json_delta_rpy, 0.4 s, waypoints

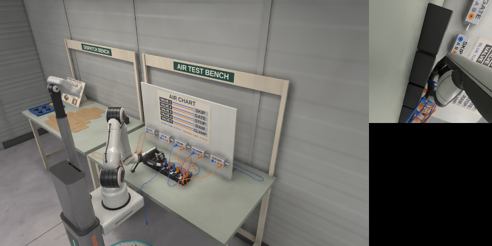R 557 64 909, 43 -84 -34, 90 44 5, 0, tips 21 52 154, 27 79 157, 9 64 89, -14 62 79, -32 60 72. Base. Camera -538 -1063 2063, 67 58 -46, 64 -77 -2

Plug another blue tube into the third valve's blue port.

{"arm": {"position": {"x": -3.6, "y": -4.8, "z": -12.2}, "rotation": {"roll": 1.9, "pitch": 1.5, "yaw": 0.0}, "thumb": {"thumb_x": 5.7, "thumb_y": 20.4, "thumb_z": -10.1}, "index": {"index_x": 3.0, "index_y": -20.3, "index_z": -12.2}, "middle": {"middle_x": 0.0, "middle_y": 0.0, "middle_z": 0.1}, "ring": {"ring_x": -0.1, "ring_y": 0.1, "ring_z": -0.2}, "little": {"little_x": 0.7, "little_y": 0.4, "little_z": -0.1}}, "base": {"forward": 0.0, "left": -0.1, "turn_left": 0.0}}
